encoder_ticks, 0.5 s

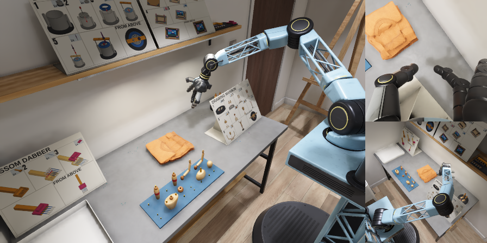R joints 36 63 70 95 116 -47 -94, 836 156 215, 26 28 -92, 80 -60 4, 37, tips 0 -31 176, 30 123 159, 0 29 178, -30 125 157. Torso joints 519. Base. Camera -63 919 880, 66 -49 -57, -63 -78 -6
2455,2765,2842,3130,3369,1511,979,37,0,-31,176,30,123,159,0,29,178,-30,125,157,519,0,0,2048

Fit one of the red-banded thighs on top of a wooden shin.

2391,2728,2845,3214,3327,1570,1092,37,0,-32,176,30,126,156,0,29,178,-30,124,157,519,0,0,2048
